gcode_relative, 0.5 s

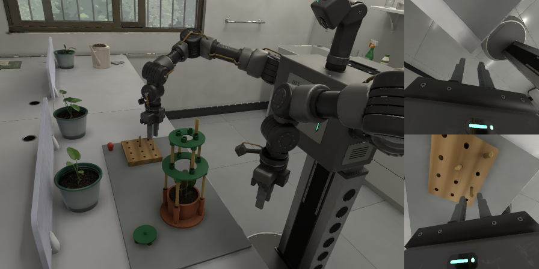R 525 -437 111, 0 0 -100, -82 -58 0, 26. L 391 200 247, 0 0 -100, -87 -50 0, 30. Base. Camera 814 666 773, -38 -78 -49, -92 39 8

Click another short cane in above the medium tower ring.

T1 G91 G1 X-0.5 Y-0.2 Z-23.4
